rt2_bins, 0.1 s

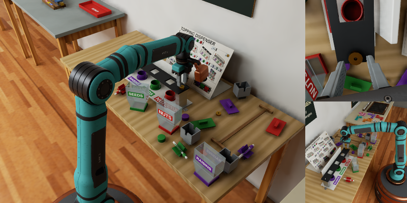R 698 197 167, 0 -1 -100, 98 20 0, 37. Base. Camera -52 -683 1000, 41 65 -64, 82 -56 -4

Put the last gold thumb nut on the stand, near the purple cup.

0 136 117 133 128 127 141 155 128 128 128
